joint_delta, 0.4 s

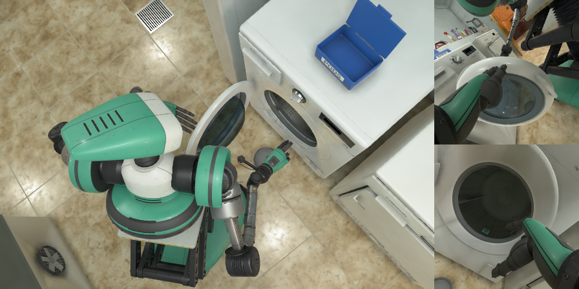R joints -40 17 13 132 -56 -34 98, 331 -401 455, 35 -20 -91, 70 -58 40, 96, tips 15 -11 123, 23 104 125, 6 105 125, -10 41 66, -21 39 60. L joints 59 54 -55 118 -71 62 105, 393 38 555, -12 -36 -92, 37 85 -38, 29, tips 55 -104 74, 27 -143 97, 4 -153 101, -17 -145 97, -40 -123 85. Torso joints 13. Camera 42 -378 1904, 20 17 -97, 13 -98 -15

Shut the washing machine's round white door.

R380367719472439864658500t500500500i500500500m500500500r500500500l500500500 L468388440498434418526499t501499500i500500500m501501501l500500501
